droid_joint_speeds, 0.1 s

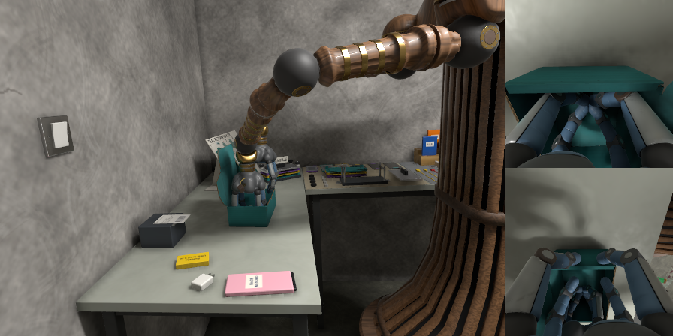R joints 32 95 -118 100 92 -57 -63, 668 -105 880, 1 9 -100, -64 77 6, 61, tips 0 -34 179, 34 0 178, 2 46 180, -42 -1 179. L joints 20 87 -119 85 88 -60 -73, 704 39 810, 2 -1 -100, 77 64 1, 4, tips 0 12 169, 11 0 170, 0 -11 170, -11 1 170. Torso joints 360. Base. Camera 531 1136 1236, 13 -97 -21, -99 -12 -8

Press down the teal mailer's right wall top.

[0.04, 0.09, 0.10, 0.09, 0.05, -0.08, 0.45, 0.78, 0.000, 0.000, 0.000, 0.000, 0.000, 0.000, -0.004, -0.042, -0.001, 0.055, 0.001, -0.001, 0.00, 0.00, 0.00, -0.01, 0.00, 0.00, -0.01, 0.89, 0.000, 0.014, 0.014, 0.022, -0.003, 0.014, 0.000, -0.022, 0.014, -0.027, -0.003, 0.014, 0.001, 0.000, 0.000, 0.00]
